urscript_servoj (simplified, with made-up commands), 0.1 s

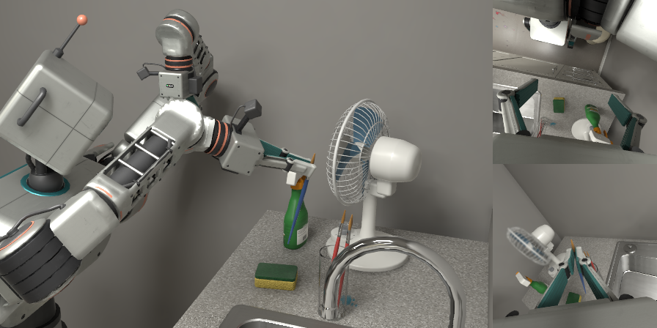R joints 135 19 -79 92 -123 67 44, 675 85 1265, 70 59 -41, 54 -81 -23, 5. L joints 166 49 -87 109 -101 158 -173, 324 265 1217, 0 0 -100, 0 100 0, 144. Torso joints 167. Camera 959 -991 1689, -33 88 -35, 94 35 -1
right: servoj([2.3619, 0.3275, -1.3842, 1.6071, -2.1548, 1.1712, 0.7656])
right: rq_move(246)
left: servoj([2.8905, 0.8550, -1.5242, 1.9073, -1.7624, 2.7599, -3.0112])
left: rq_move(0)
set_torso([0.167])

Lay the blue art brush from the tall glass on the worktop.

right: servoj([2.4267, 0.2802, -1.4171, 1.6339, -2.1870, 1.3677, 1.0170])
right: rq_move(254)
left: servoj([2.8909, 0.8539, -1.5251, 1.9069, -1.7632, 2.7603, -3.0120])
